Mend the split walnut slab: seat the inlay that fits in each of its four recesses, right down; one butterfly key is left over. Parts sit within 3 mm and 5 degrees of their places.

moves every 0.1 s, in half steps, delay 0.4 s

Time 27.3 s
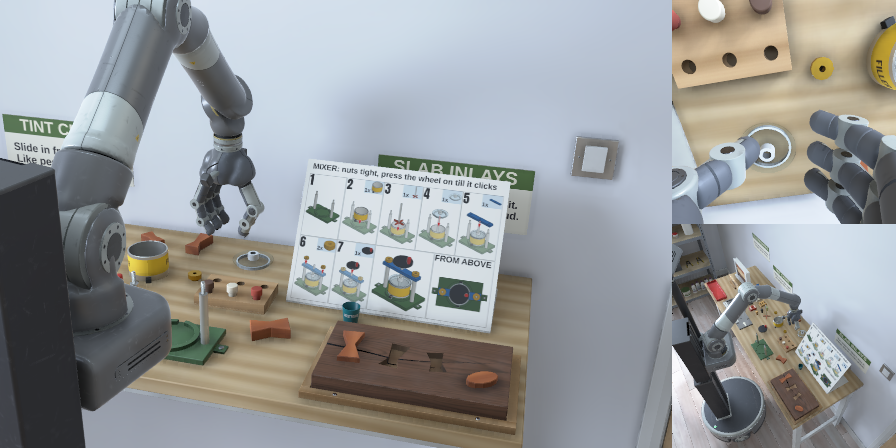C524 R444680664499600506407497538043t500466676i530531678m500532678r470532678e433558576

R459558556
R481552530
R493536511
R501516502
hold
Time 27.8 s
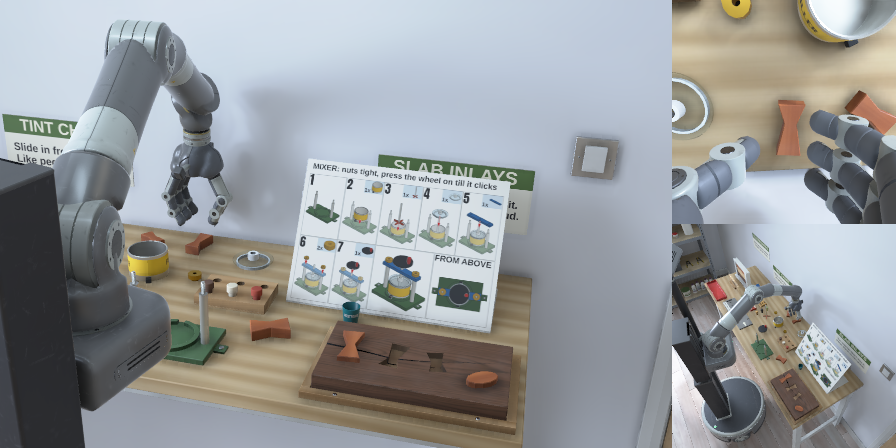C524 R429689684499600506405497532043t500466676i530531678m500532678r470532678e425579590

hold
R502500499
hold
hold
R503508500t500502500m500499500r500499500
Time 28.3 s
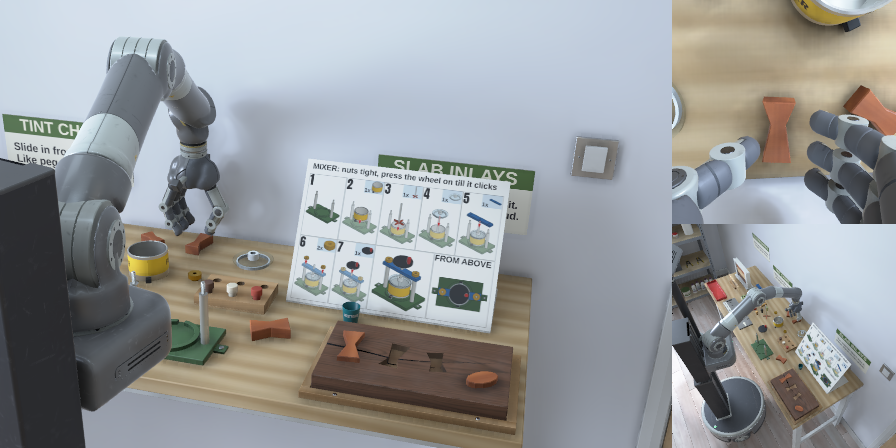C524 R428694686498600507405496532043t500466676i530531678m500532678r470532678e424582592

R504516499t500506498i500498499m500497499r500497499
R504528499t500502499i500499500m500499500r500499500
R502534499t500506499i500497500m500497500r500497500
R502530499t500501501i500498501
R500520500t500503500i500499500
R500508500t500508498i500496499m500495499r500495499
Rt500499500i500499500m500499500r500499500
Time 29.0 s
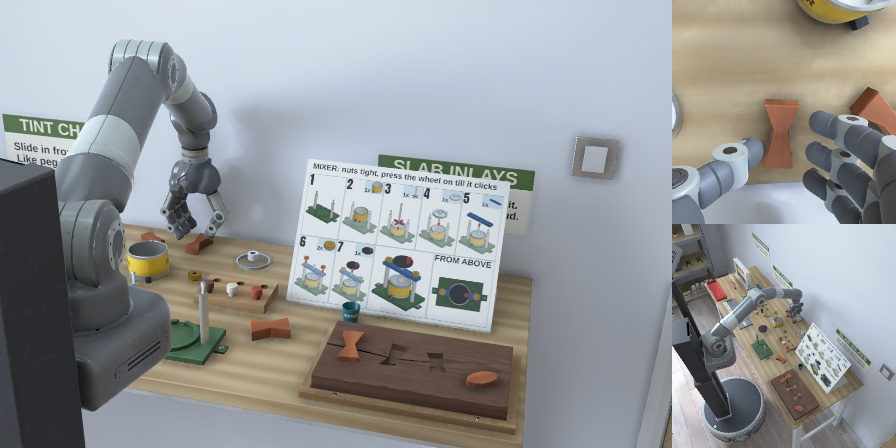C524 R429699686498600507405496532038t500469675i530530677m500530678r470530678e425585593

Rt500497501
Rm500502501r500502501
Rt500502501i500497501m500497501r500497501
Rt500504500i500496500m500495500r500495500
Rt500505500i500495500m500494500r500494500
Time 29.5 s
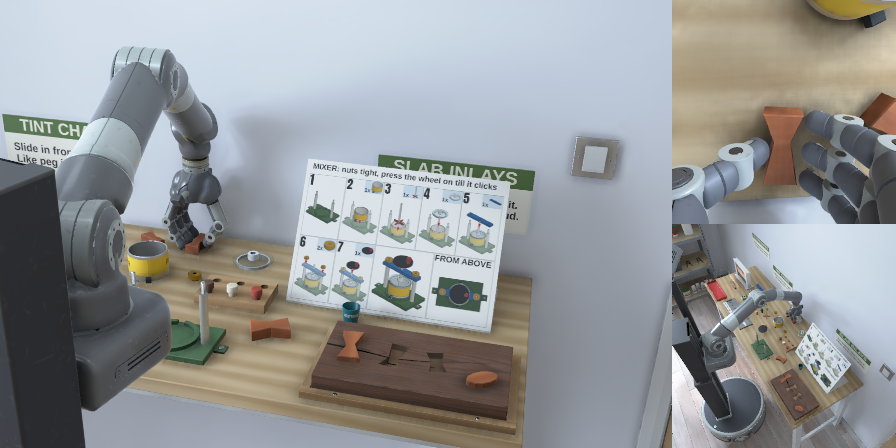C524 R429702686498600507405496532029t500474675i530527677m500526678r470526678e425587594

Rt500505500i500495500m500494500r500494500
Rt500505500i500495500m500495500r500495500
Rt500499500i500499500m500494500r500499500
Rm500494500
Rm500494499r500500499
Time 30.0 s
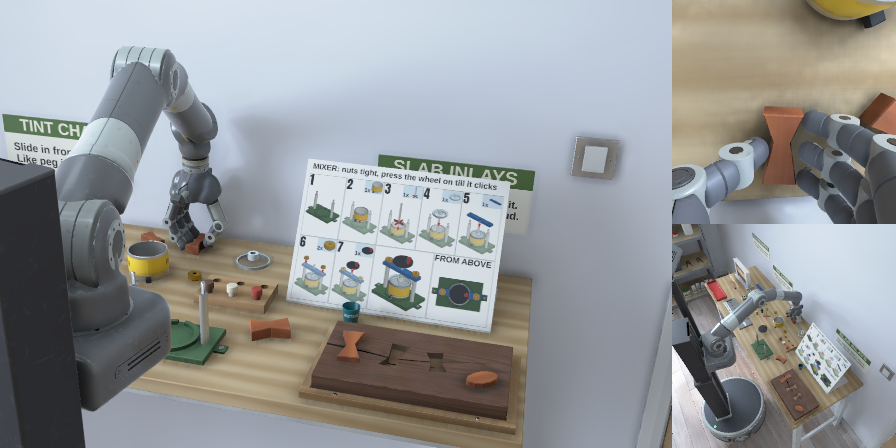C524 R429702686498600507405496532024t500475676i530523678m500522678r470522678e425587594

Rt500502499i500499499m500499499r500498499
Rt500508498i500496499m500498499r500495499
Rt500513496i500494498m500495498r500493498
Rt500516494i500492497m500493497r500492497
R500498500r500492497
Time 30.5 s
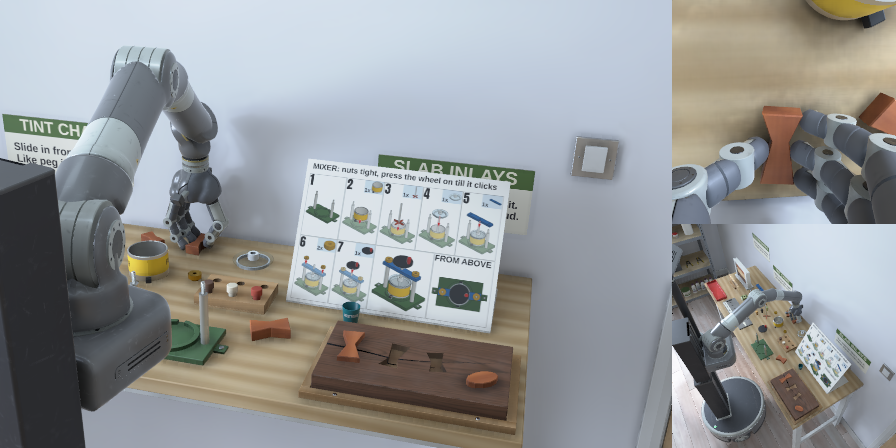C524 R429702686498600507405496532018t500474676i530522678m500515678r470521678e425587594

R500486500t500514495i500492498m500493497
R500468497r500491497
R503444482
R507426462
R514428433
R520444407
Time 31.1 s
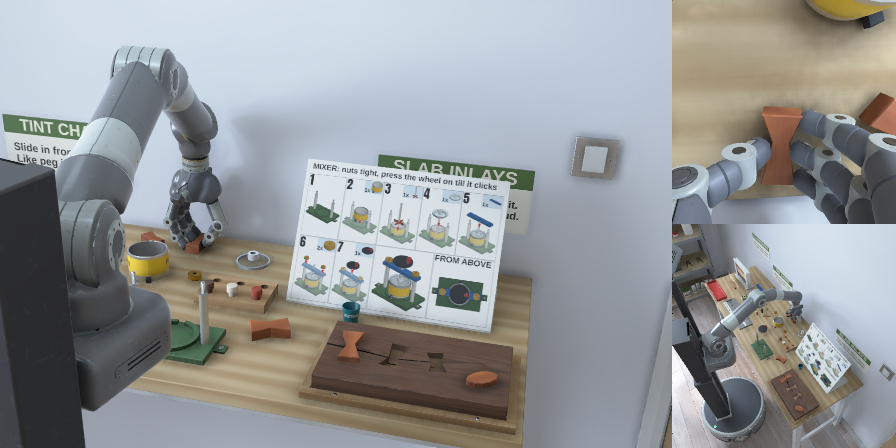C524 R429700686498600507405496532015t500476675i530521678m500515678r470520678e425584593

R527464390
R534480379
R540492377497502500500
R544498379
R551502381497502500500
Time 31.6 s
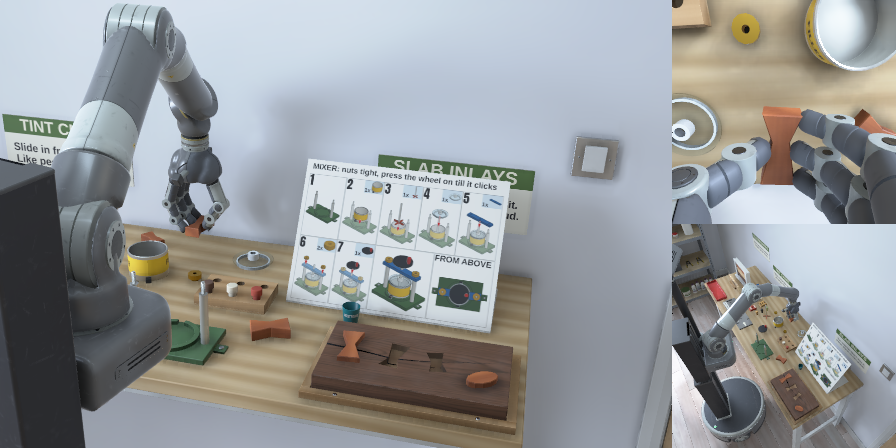C524 R432684669499600508405496532015t500476675i530521678m500515678r470520678e428560578

R556500384
R562500387497502500500
R567500390e519468445
R574500395498502501500e520474446
R579500399498504501500e527478448
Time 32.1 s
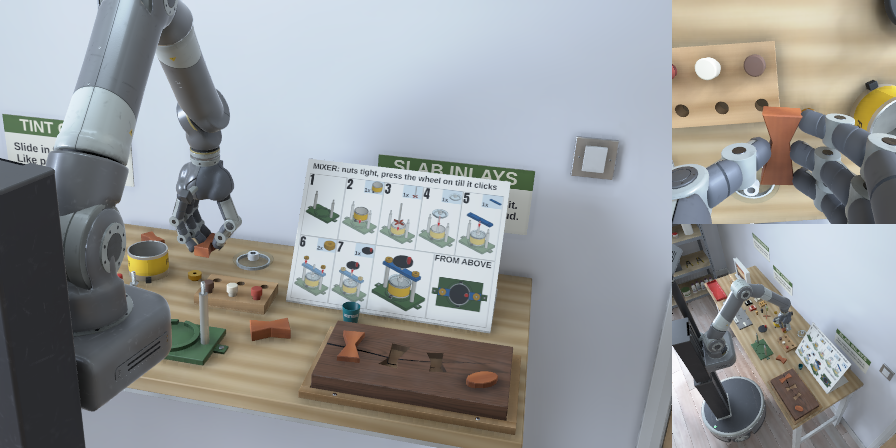C524 R445682635499600508406496533015t500476675i530521678m500515678r470520678e434543558

R585500402
R588500406499502498500
R592500414
R596500418
R601500422497502500500
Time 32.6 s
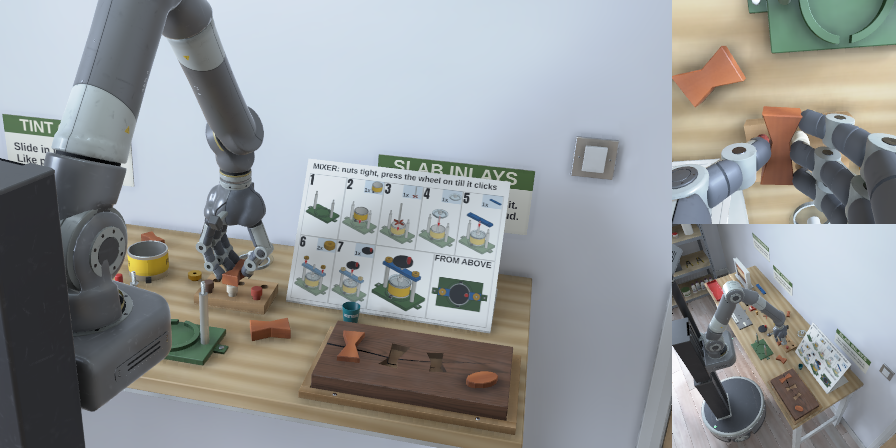C524 R465682606498600508406496535015t500476675i530521678m500515678r470520678e441536543

R605500426
R609500434500502500500
R612500437
R615502441499502498500
R615504447499502498500e552526493
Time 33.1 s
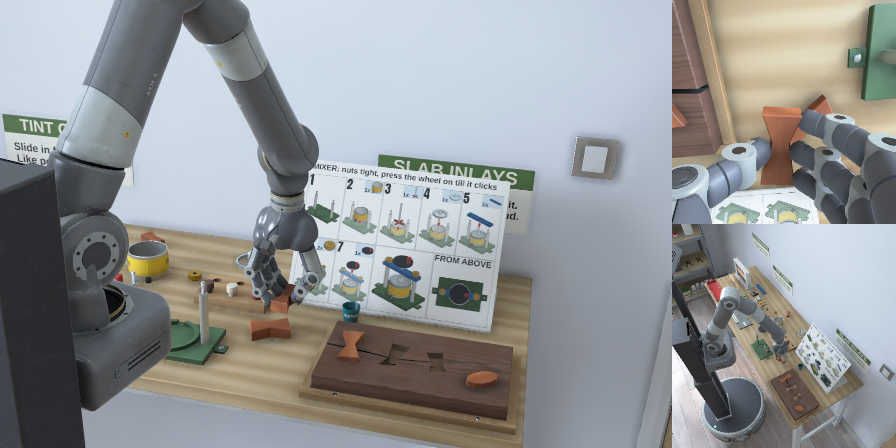C524 R492682582499600507407496536015t500476675i530521678m500515678r470520678e452536533

R604508456
R592510463
R566514476
R535516489
R513510497
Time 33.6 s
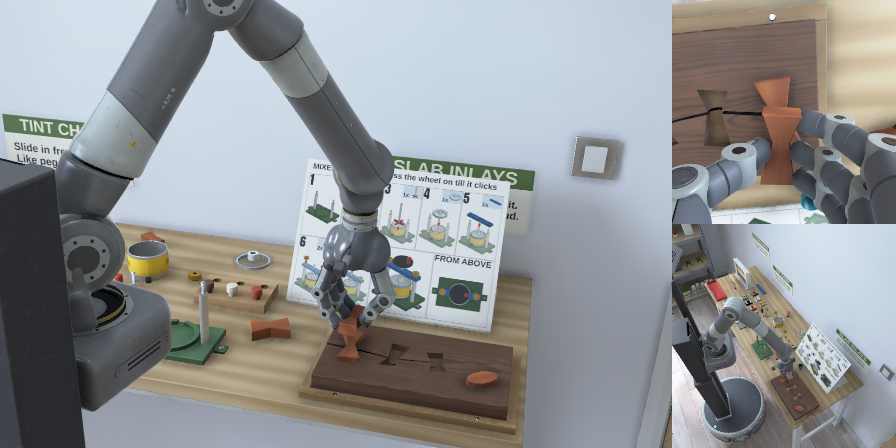C524 R523683566498600507407496538015t500476675i530521678m500515678r470520678e467542529

R503502500
hold
hold
hold
hold
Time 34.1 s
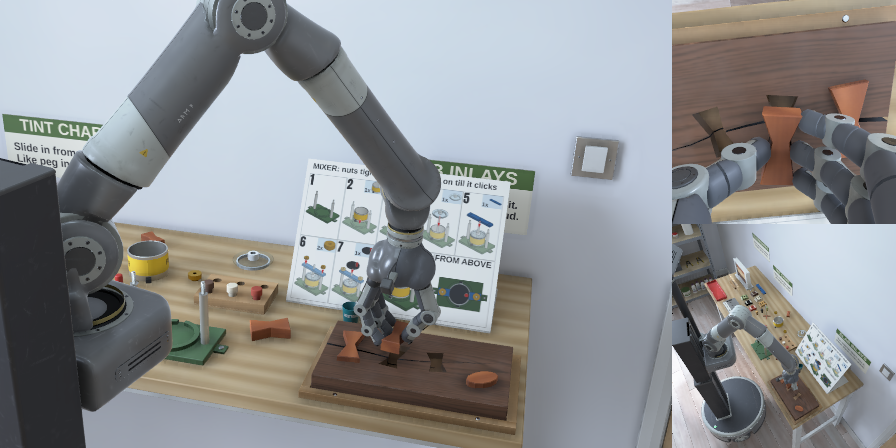C524 R536686561499600507407496538015t500476675i530521678m500515678r470520678e474546528

R499506498
R496514498
R496520498500498500500
R497522497
R499518498502498499500
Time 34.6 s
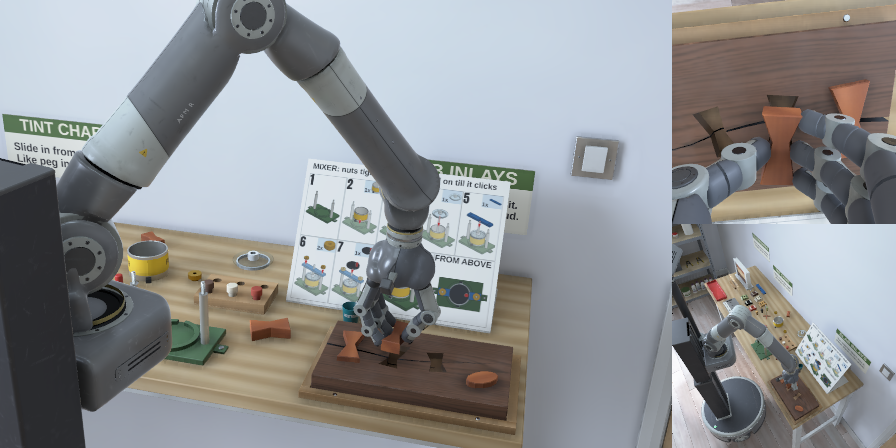C524 R535687561499600507407497538015t500476675i530521678m500515678r470520678e474546528

R499512498
R499510498
R500510500
R500508500
R500504500t500513496i500492497m500494498r500490497
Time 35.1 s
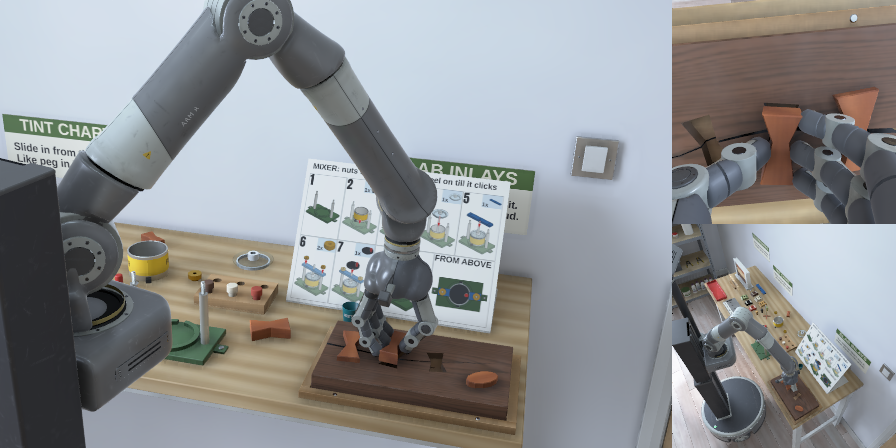C524 R535692561499600508407497536015t500476675i530521678m500515678r470520678e476548528

R500502500
hold
R500500500
hold
Rt500510497i500494498m500496499r500493498
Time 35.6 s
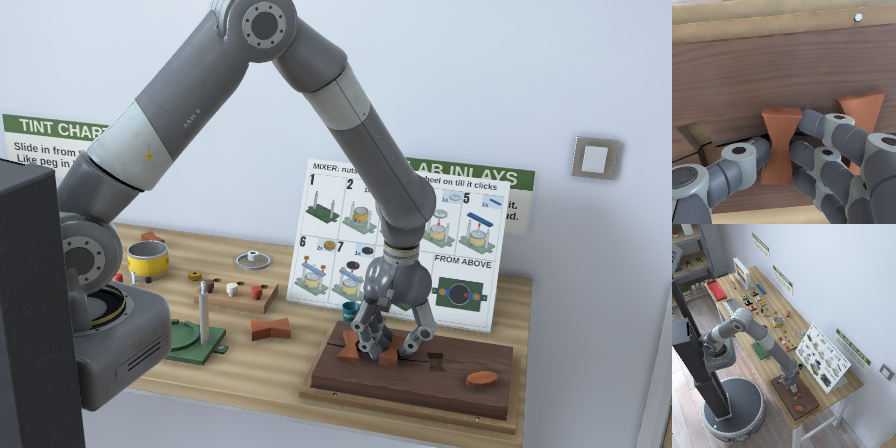C524 R535693561499600507407497536016t500476676i530520678m500515678r470520678e477549529

R500502500t500504499i500498499m500499499r500498499
Rt500499500i500501500m500501500r500501500
Rt500498500i500502500m500502500r500502500
R500500500t500496500i500503500m500503500r500503500
R500496500t500495500i500504500m500504500r500504500
R498488501t500493500i500506500m500510500r500506500
R492468506t500497500m500509500
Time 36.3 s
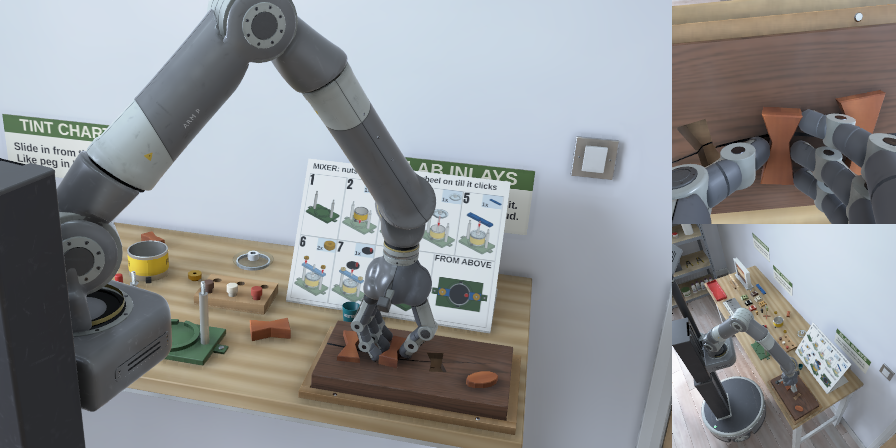C524 R535693561500600507407497536019t500475676i530522678m500516678r470521678e477549529

R482452516498500501500m500507500
R456448540498498501500t500501500i500501500
R431454567498496501500
R414468584499492498500
R406486590497488500500
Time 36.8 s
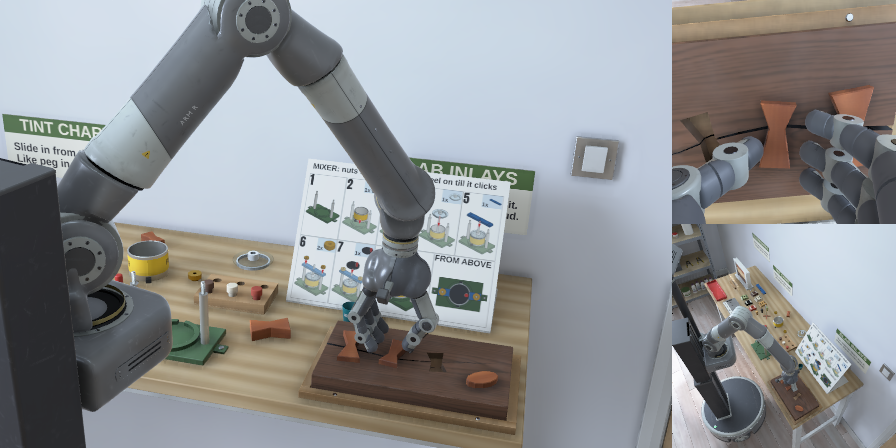C524 R533687563499600507407497536035t500469676i530528678m500527678r470528678e473546528

R405496592498482501500e459492538
R406498590498478501500e461496538
R403500590498476501500e466498537
R403500590500474500500
R405500592500472500500
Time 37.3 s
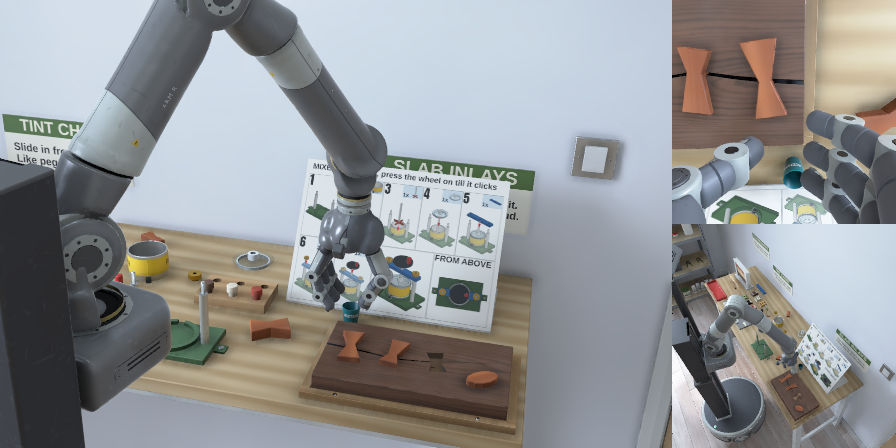C524 R510680585499600506404498527035t500470676i530528678m500528678r470528678e459540536

R405500592498472501500
R406500590497472500500
R405500592499472498500
R405500592500470500500
R403500590500470500500
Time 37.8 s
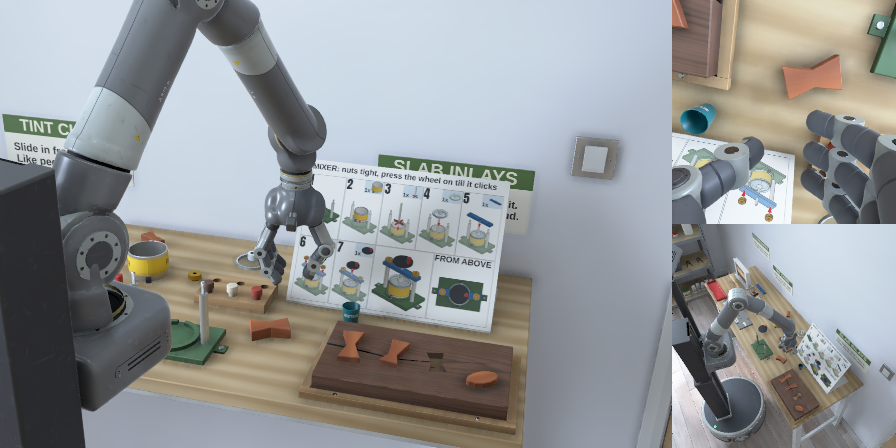C524 R483680610498600504400498502035t500470676i530528678m500528678r470528678e450541546

R406500590500472500500
R405500592500472500500
R405500592500472497500e463534555
R403500590500472497500e459538556
R405500589500472500500e461544556
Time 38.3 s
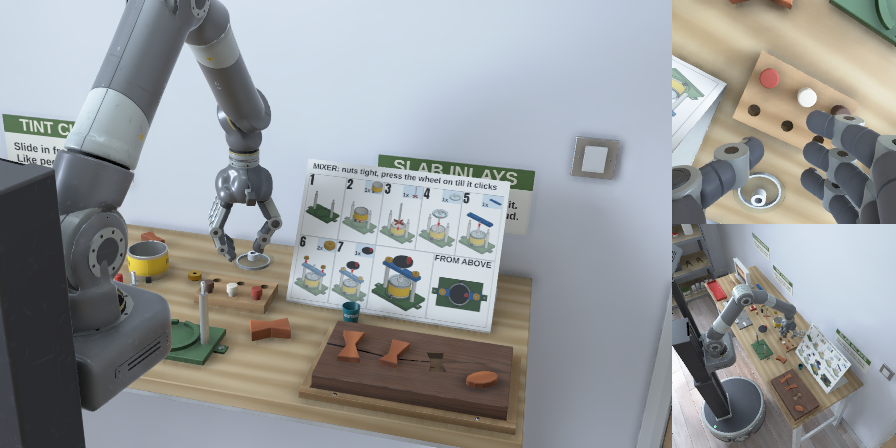C524 R456680635498600501403499474035t500470676i530528678m500528678r470528678e443547560

R406502590500472500500
R406502590502476499500
R403502590502478499500
R405510589502482499500
R411524586502486499500
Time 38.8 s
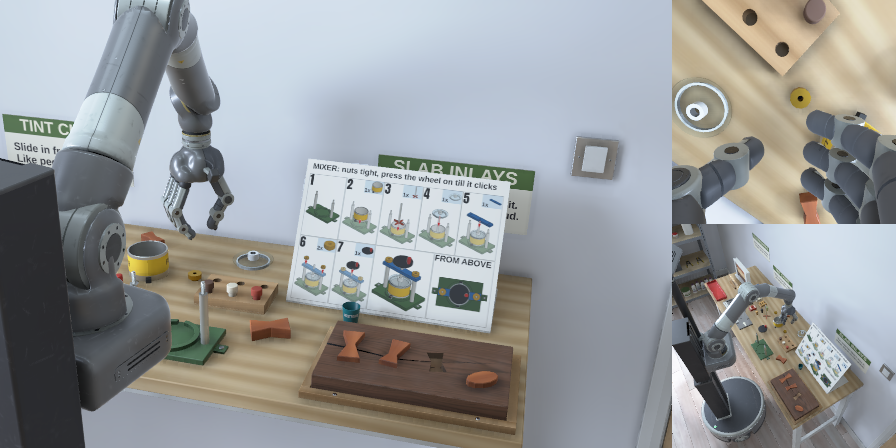C524 R430680660499600500414499449035t500470676i530528678m500528678r470528678e432559576

R425544572503490500500
R445560552
R472554529
R492538512501500502500
R501518504
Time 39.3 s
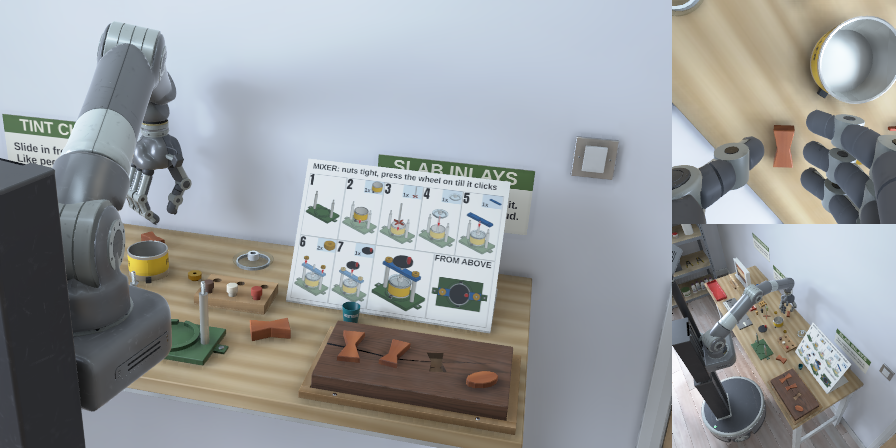C524 R404685684500600499423500436035t500470676i530528678m500528678r470528678e419582592

hold
hold
hold
hold
R503506500r500499500
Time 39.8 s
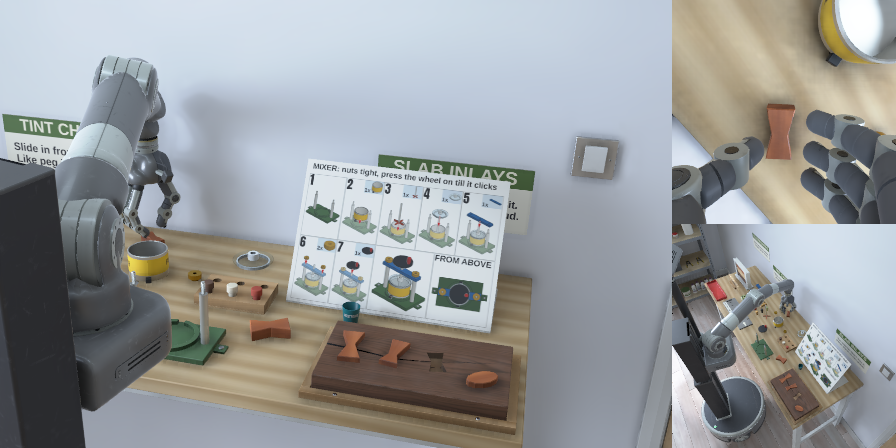C524 R400694688500600500423500436035t500470676i530528678m500528678r470528678e416592596

R504514499t500504499i500499500m500498500r500497499
R504526499t500502500m500499500r500499500
R502534499t500504499i500498500m500498500r500497499
R502532499t500500501i500499500m500499500r500501500
R500520500t500499500m500500501r500501500
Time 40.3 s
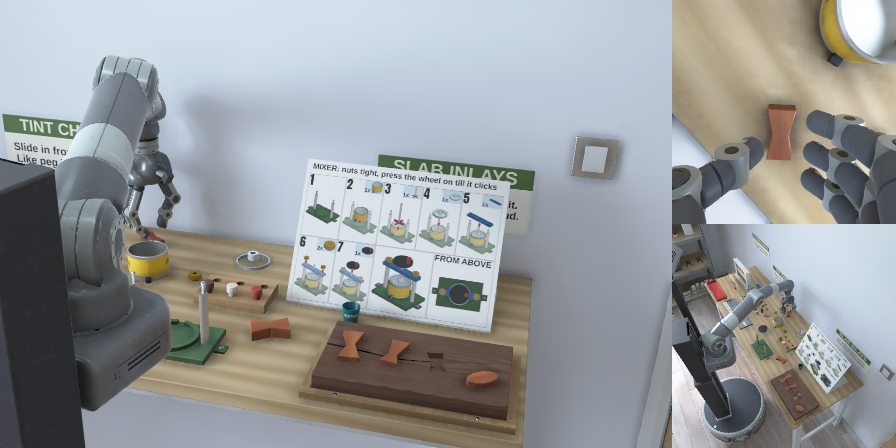C524 R401696688500600500423500436034t500470676i530528678m500528678r470527678e416593596

R500508500m500501500r500501500
Rt500499500
hold
hold
Rt500504500i500496500m500495500r500496500
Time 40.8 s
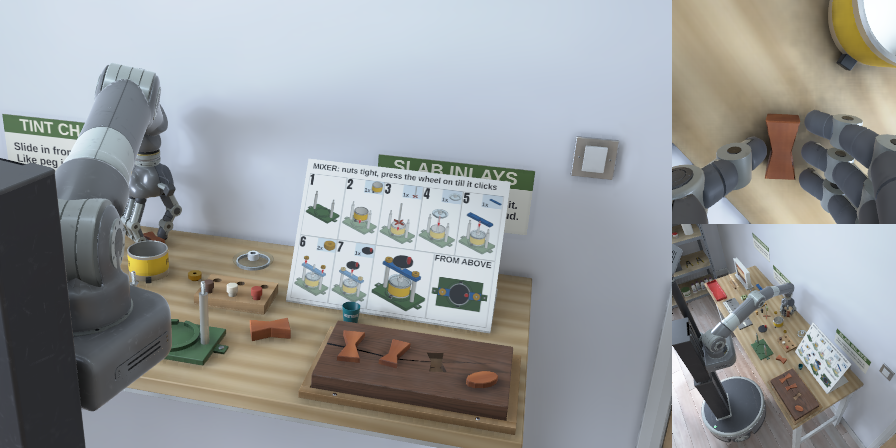C524 R401702688500600500423500436032t500471676i530527678m500527678r470527678e416596597

hold
Rt500505500i500496500m500495500r500496500
Rt500504500i500496500m500495500r500496500
Rt500504500i500496500m500495500r500496500
Rt500499500i500496500m500495500r500496500
Rt500499500i500501500m500495500r500501500
Rm500495500
